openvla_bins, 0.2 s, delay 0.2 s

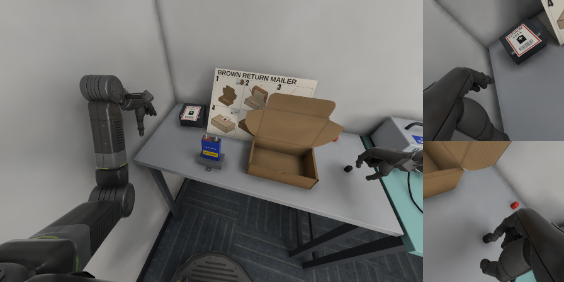R 545 107 567, 0 69 73, -8 -72 68, 20, tips 15 22 125, 15 71 125, 6 43 75, -10 40 66, -21 39 60. L -245 -71 613, 0 69 73, -11 72 -68, 96, tips 15 12 123, 21 -106 124, 4 -106 125, -13 -107 122, -28 -104 102. Base. Camera 563, -1 -68 -73

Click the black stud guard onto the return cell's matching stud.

128 128 128 128 128 128 53 128 128 128 128 128 128 128 128 128 128 128 128 128 128 128 127 128 128 128 128 128 255 128 128 128 128 128 128 128 128 128 128 128 128 128 128 128 133 121 131
